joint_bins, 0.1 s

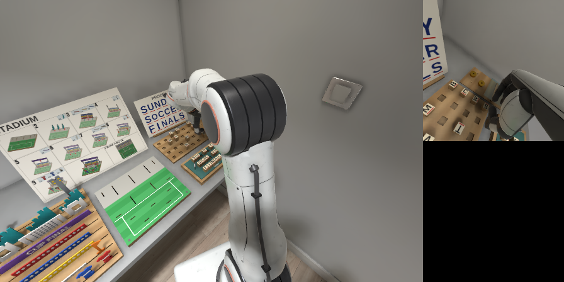R joints -1 16 103 -61 63 75, 647 -105 53, 0 0 -100, 40 -92 0, 5, tips 25 48 154, 26 86 157, 9 62 105, -14 57 93, -31 55 84. Torso joints 370. Camera 17 125 637, 66 -27 -70, -38 -92 0

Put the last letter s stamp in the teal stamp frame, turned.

128 131 127 127 126 130 8 128 128 128 128 128 128 128 128 128 128 128 128 128 128 128 128
